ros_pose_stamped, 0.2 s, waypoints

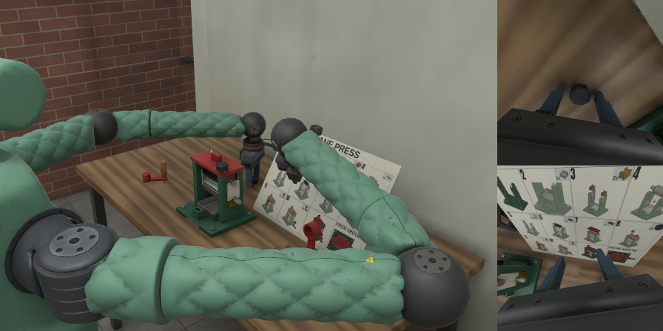R 736 -292 204, 57 6 -82, 9 -100 -1, 58. L 962 50 17, 0 0 -100, -97 -25 0, 56. Base. Camera -270 -845 784, 73 54 -42, 60 -80 0
right_pose: {position: {x: 0.7365, y: -0.2923, z: 0.2037}, orientation: {x: -0.953, y: -0.043, z: -0.299, w: 0.018}}
right_gripper: {position: 0.0581}
left_pose: {position: {x: 0.9616, y: 0.0497, z: 0.0167}, orientation: {x: -0.791, y: 0.611, z: -0.002, w: 0.001}}
left_gripper: {position: 0.0563}
base: {forward: 0.0000, left: 0.0000, turn_left: 0.000}

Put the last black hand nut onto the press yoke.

right_pose: {position: {x: 0.7363, y: -0.2922, z: 0.2038}, orientation: {x: -0.953, y: -0.043, z: -0.299, w: 0.018}}
left_pose: {position: {x: 0.9619, y: 0.0497, z: 0.0173}, orientation: {x: -0.791, y: 0.611, z: -0.002, w: 0.001}}
left_gripper: {position: 0.0163}
base: {forward: -0.0001, left: 0.0000, turn_left: 0.000}
